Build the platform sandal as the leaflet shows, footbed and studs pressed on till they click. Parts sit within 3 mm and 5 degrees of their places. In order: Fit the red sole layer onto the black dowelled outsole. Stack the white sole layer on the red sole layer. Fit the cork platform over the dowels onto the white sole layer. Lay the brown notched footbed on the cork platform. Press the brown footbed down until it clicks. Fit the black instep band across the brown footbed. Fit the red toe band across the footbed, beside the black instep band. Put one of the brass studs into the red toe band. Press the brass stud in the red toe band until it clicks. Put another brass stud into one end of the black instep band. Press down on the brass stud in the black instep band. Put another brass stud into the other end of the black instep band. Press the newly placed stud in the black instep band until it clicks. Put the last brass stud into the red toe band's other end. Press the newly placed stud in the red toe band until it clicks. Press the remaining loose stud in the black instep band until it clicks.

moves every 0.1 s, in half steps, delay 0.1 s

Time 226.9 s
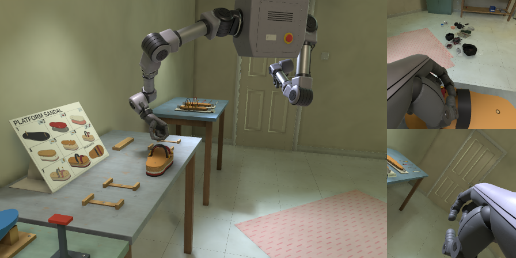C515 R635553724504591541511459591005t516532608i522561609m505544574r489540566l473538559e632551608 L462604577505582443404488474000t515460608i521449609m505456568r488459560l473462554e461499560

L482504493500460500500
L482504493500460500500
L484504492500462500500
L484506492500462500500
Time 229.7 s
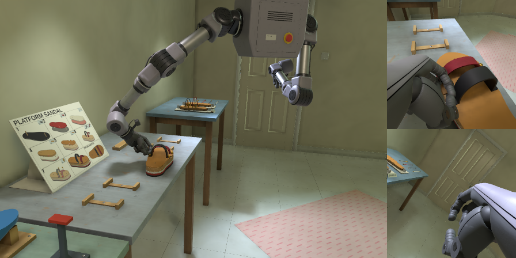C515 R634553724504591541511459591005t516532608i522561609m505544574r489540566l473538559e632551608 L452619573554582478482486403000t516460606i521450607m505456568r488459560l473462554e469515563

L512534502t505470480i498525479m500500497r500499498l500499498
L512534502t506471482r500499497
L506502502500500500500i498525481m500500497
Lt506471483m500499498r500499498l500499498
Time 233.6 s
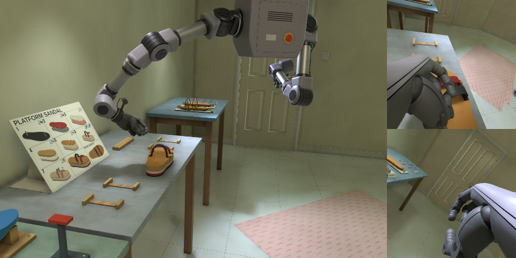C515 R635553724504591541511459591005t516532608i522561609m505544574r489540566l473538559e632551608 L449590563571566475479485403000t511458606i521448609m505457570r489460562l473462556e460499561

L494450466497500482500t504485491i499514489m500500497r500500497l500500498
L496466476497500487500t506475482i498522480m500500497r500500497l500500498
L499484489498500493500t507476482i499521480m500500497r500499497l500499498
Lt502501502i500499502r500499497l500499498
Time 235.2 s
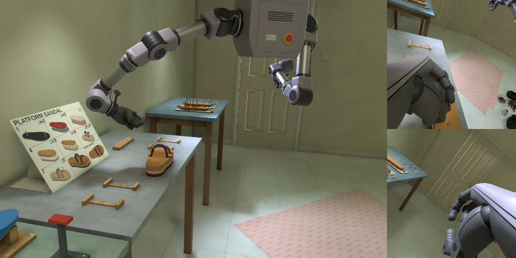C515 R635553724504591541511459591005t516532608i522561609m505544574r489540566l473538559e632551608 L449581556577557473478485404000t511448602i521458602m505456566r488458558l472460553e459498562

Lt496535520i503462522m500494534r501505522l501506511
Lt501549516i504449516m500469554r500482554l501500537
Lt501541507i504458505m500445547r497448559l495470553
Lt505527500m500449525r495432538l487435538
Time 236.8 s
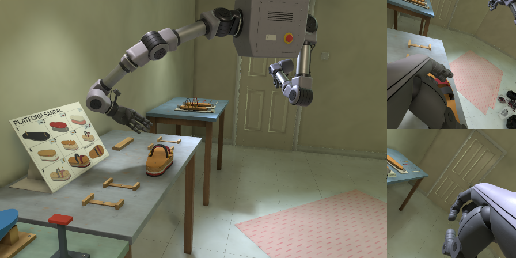C515 R635553724504591541511459591005t516532608i522561609m505544574r489540566l473538559e632551608 L449581556577557473478485404096t515512623i526397625m505394625r484394622l461400604e459498562

hold
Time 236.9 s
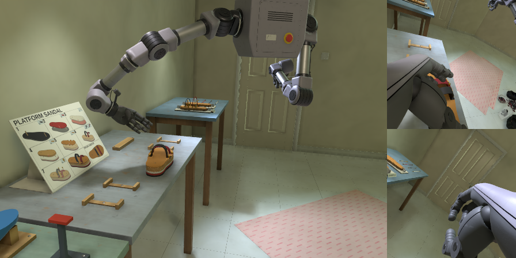C515 R635553724504591541511459591005t516532608i522561609m505544574r489540566l473538559e632551608 L449581556577557473478485404096t515512623i526397625m505394625r484394622l461400604e459498562

hold
hold
hold
hold
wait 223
done
